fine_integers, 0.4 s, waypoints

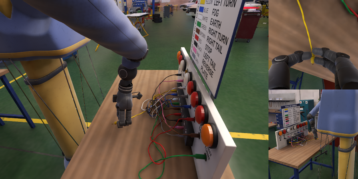R 453 -320 47, -19 -10 -98, 45 -89 0, 3, tips 0 -16 159, 15 6 160, -15 13 160. Base. Camera 624 -799 538, -16 83 -53, 99 16 -6
45322,-31970,4721,29905,7188,-3204,276,0,-1578,15923,1517,577,15972,-1517,1319,16018,0,0,0

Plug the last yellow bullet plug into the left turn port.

37982,-37536,5485,29913,7183,-3222,0,0,-1125,15688,1517,301,15801,-1517,896,15815,-1,1,0
